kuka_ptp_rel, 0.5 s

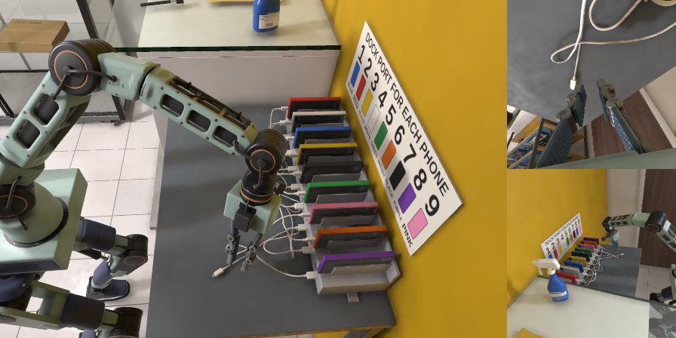R joints -20 40 -46 80 9 74 100, 530 -167 76, -19 -29 -94, 84 -54 0, 22. Torso joints 266. Base. Camera 503 -477 802, 9 61 -79, 99 -10 4

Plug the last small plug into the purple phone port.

PTP_REL {A1 1.18, A2 7.47, A3 -3.39, A4 -4.88, A5 4.00, A6 11.35, A7 19.51}
